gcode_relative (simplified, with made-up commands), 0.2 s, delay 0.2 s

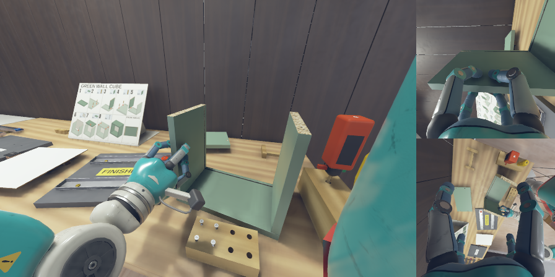R 307 -455 530, 0 0 -100, 0 100 0, 126, tips 0 -73 123, 72 0 123, 0 72 123, -72 0 123. L 387 -224 136, 43 -90 8, -60 -35 -72, 19, tips 0 16 121, 17 0 121, 0 -17 122, -16 0 121. Base. Head -46 23. Camera 141 -67 295, 64 -66 -40, -72 -70 0

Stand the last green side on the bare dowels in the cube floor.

T2 G91 G1 X0.4 Y-0.5 Z-1.6 A0.0 B0.0 C0.0 S20.4
T2 M100 (thumb) 0.0 11.9 5.7
T2 M100 (index) 18.6 0.0 9.6
T2 M100 (middle) 0.0 -20.2 10.7
T2 M100 (ring) -18.7 0.0 10.1
